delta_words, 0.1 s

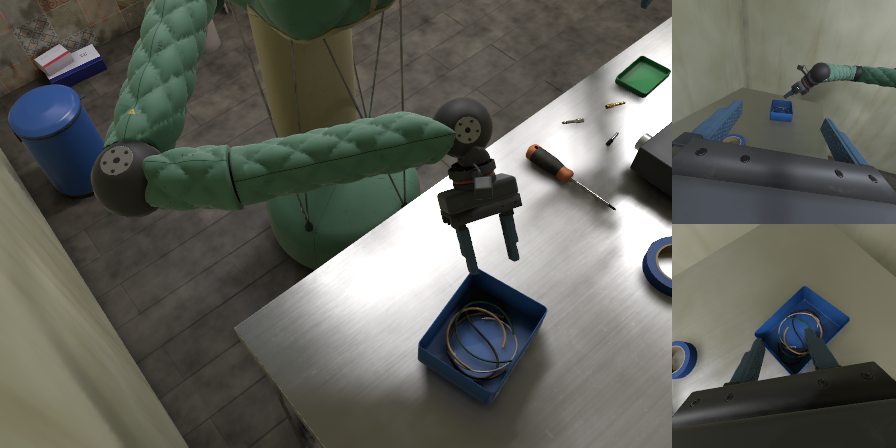R 172 852 499, 21 73 -65, -95 0 -31, 56. L 506 690 854, -62 7 -79, -78 11 62, 110. Camera 1869, -7 83 56, 100 8 0

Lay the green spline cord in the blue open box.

R left 31 up 17 away 42 tipnear 3 tipright 1 open 16 L right 0 tipaway 0
